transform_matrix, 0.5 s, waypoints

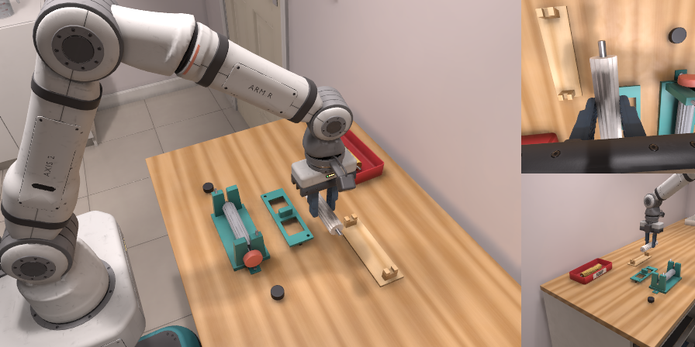R 565 -111 133, 1 0 -100, -100 4 -1, 27. Base. Camera 258 -594 750, 26 69 -68, 91 -41 -7
matrix: -0.042 -0.999 0.007 0.565 -0.999 0.042 0.002 -0.111 -0.002 -0.007 -1.000 0.133; gripper: 0.027
base: 0.000 0.000 0.000

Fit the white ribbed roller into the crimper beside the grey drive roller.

matrix: -0.042 -0.999 0.001 0.421 -0.999 0.042 0.006 -0.011 -0.006 -0.001 -1.000 0.120; gripper: 0.000
